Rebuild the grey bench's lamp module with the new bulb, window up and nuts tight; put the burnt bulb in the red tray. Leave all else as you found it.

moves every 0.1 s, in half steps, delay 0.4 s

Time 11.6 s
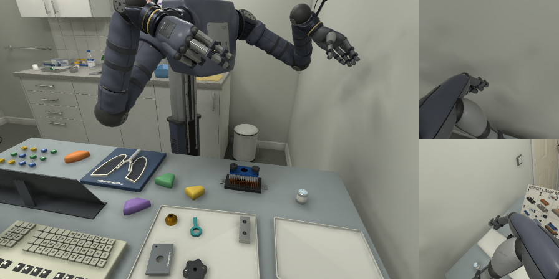C528 R504519387578556528531504405096t515488623i524605624m506606625r490540567l479539560e425563414 L616530458513566426405487471096t515512623i521394624m504394625r487393622l472396602e611545542

hold
hold
R519532500485492505500t500503501i500497501m500499500r500500499
R540564500473484511500t500512503i499491503m500494501r500500498l500501498
R551576501467480514500t500505501i500496501m500495500r500500499l500500499
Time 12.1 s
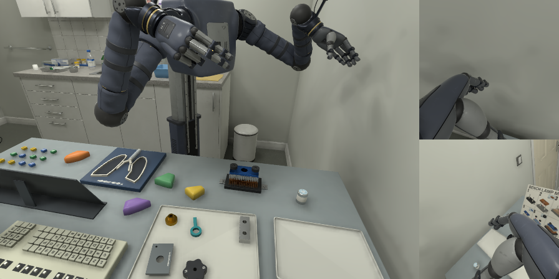C528 R504519387578556528531504405096t515488623i524605624m506606625r490540567l479539560e425563414 L616530457513566426405487471096t515512623i521394624m504394625r487393622l472396602e612545542

R551576501467478514500t500505500i500496500m500496500
R549578500469476515500m500496499r500500501l500500501
R546576502469476515500t500509501i500497500m500495500r500501500l501500500
R544574507469476515500t501529501i499487502m500485500r500501498l500501498
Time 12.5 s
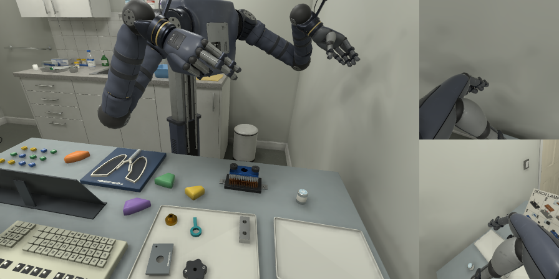C528 R509528387573563526538494408092t515494625i524600626m506603626r490540565l479539559e426566418 L616530457513566426405487471096t515512623i521394624m504394625r487393622l472396602e612545542

R544570514472474513500t500504500i500496500m500495500r500500501l500500501
R542566519473472516500m500497500r500500501l500500501
R538562524473472516500t499490499i501503499m500499500
R534556529476472515500t500497499i500499499m500498500
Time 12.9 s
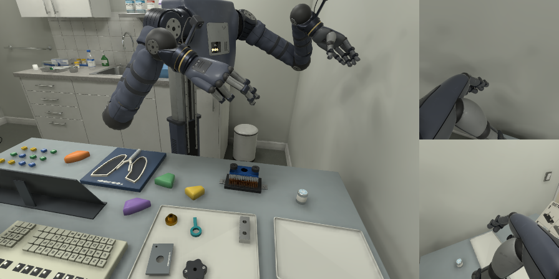C528 R519545387561576522556479420082t515500625i524597626m506597625r490540565l479539559e426570424 L616530457513566426405487471096t515512623i521394624m504394625r487393622l472396602e612545542

R531552532478472515500t500503500i500497500m500495500
R530548536477470517500i500497500
R528546540479470518500t500504500i500496500m500495500e515498482
R527544544481470517500
